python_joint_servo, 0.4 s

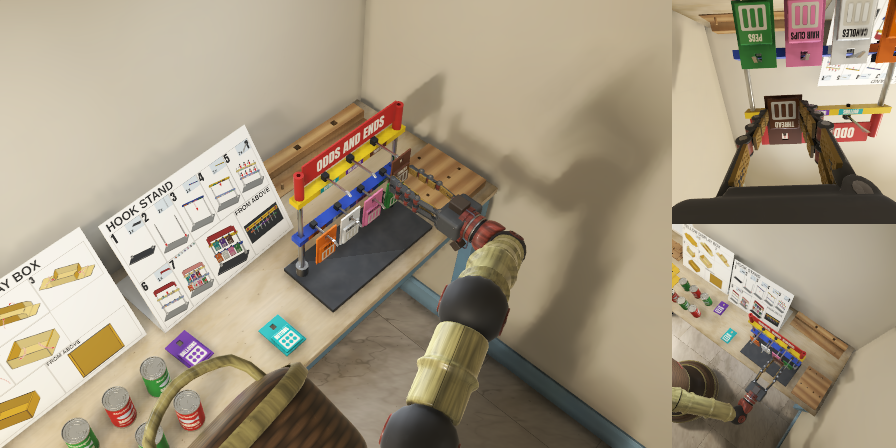R joints 58 19 48 64 104 76 -134, 642 -478 245, 98 22 1, -22 98 0, 50. Torso joints 60. Base. Camera -220 281 1481, 53 -35 -78, -54 -84 1
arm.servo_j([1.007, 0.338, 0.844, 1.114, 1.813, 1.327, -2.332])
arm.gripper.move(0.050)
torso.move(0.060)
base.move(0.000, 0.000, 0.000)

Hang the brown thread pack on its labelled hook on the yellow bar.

arm.servo_j([0.993, 0.343, 0.839, 1.106, 1.821, 1.314, -2.327])
arm.gripper.move(0.047)
